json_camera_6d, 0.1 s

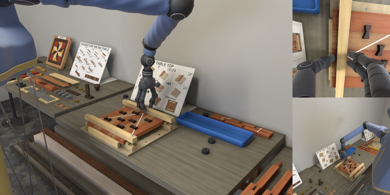R 5 49 1571, -1 94 33, -70 23 -68, 37, tips 0 -31 176, 15 29 178, -15 29 178. Base. Camera 724, -2 -93 -37
{"arm": {"position": [0.005, 0.049, 1.571], "rotation": [0.717, 0.237, -0.656, -0.697, 0.228, -0.680], "gripper": 0.037, "thumb": [0.000, -0.031, 0.176], "index": [0.015, 0.029, 0.178], "middle": [-0.015, 0.029, 0.178]}, "base": [0.000, 0.000, 0.000]}

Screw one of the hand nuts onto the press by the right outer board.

{"arm": {"position": [0.004, 0.022, 1.561], "rotation": [0.717, 0.247, -0.651, -0.697, 0.262, -0.668], "gripper": 0.037, "thumb": [0.000, -0.031, 0.176], "index": [0.015, 0.029, 0.178], "middle": [-0.015, 0.029, 0.178]}, "base": [0.000, 0.000, 0.000]}
